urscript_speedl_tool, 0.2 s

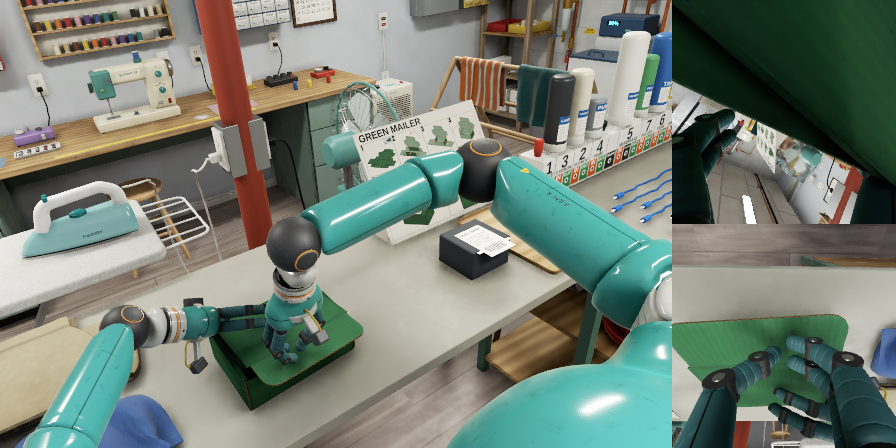R -118 548 570, -14 97 21, -81 1 -58, 4, tips 0 -11 146, 12 10 147, -12 10 147. L -216 582 690, 65 48 59, -76 45 46, 100, tips 0 59 145, 12 -58 147, -12 -58 146. Base. Camera 674, -5 49 87, 100 9 0

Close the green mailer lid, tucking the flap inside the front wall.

speedl(in_tool([0.053, 0.003, 0.087, -0.01, -0.16, 0.01]), a=5) # right
rq_move(244) # right
set_thumb([0.000, 0.000, 0.000]) # right
set_index([0.000, 0.000, 0.000]) # right
set_middle([0.000, 0.000, 0.000]) # right
speedl(in_tool([0.011, 0.002, 0.004, -0.11, 0.10, 0.26]), a=5) # left
rq_move(53) # left
set_thumb([0.000, 0.000, 0.000]) # left
set_index([0.000, 0.000, 0.000]) # left
set_middle([0.000, 0.000, 0.000]) # left
set_base([0.000, 0.000, 0.00])
